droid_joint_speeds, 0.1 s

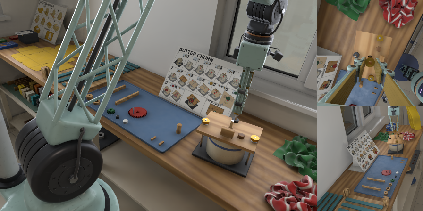R joints 12 24 115 0 41 64, 661 -131 250, 0 0 -100, -97 -24 0, 30. Torso joints 167. Base. Camera -148 -395 716, 67 53 -53, 65 -76 7

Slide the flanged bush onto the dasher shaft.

[-0.02, 0.11, 0.07, 0.00, -0.17, 0.02, 1.00, 0.000, 0.000, 0.000, 0.00]
